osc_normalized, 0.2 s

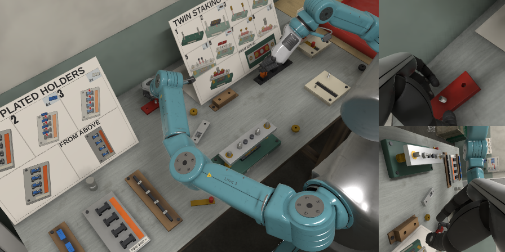R 538 -88 173, 51 18 -84, -34 94 -1, 12, tips 15 27 124, 15 66 125, 7 43 74. L 756 181 6, 0 0 -100, -100 -4 0, 30, tips 16 -16 107, 16 -78 108, 6 -43 75. Base. Camera 29 614 1006, 46 -37 -81, -64 -77 -2

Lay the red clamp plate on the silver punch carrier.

[0.000, 0.000, 0.000, 0.000, 0.000, 0.000, 0.75, 0.000, 0.000, 0.000, 0.000, 0.000, 0.000, 0.000, 0.000, 0.000, 0.000, 0.000, -0.018, 0.000, 0.000, 0.000, 0.39, 0.000, 0.000, 0.000, 0.000, 0.000, 0.000, 0.000, 0.000, 0.000, 0.000, 0.000, 0.000]
